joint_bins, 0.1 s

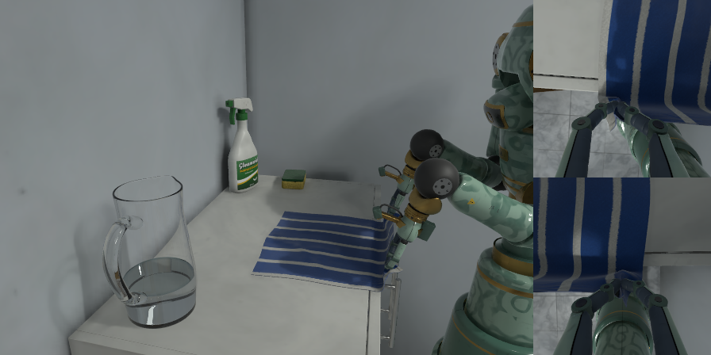R joints -1 -1 -38 120 -15 -100 119, 284 -5 41, 35 1 -94, 5 -100 1, 0, tips 0 -6 96, 0 3 96. L joints -9 -1 14 130 6 -98 79, 291 224 41, 35 0 -94, 2 -100 0, 0, tips 0 -1 94, 0 -7 97. Torso joints 454. Camera 331 870 415, 26 -91 -33, -96 -27 -1

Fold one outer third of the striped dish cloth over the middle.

144 123 134 112 139 115 128 0 128 128 128 128 128 128 145 134 122 113 126 111 134 0 128 128 128 128 128 128 129
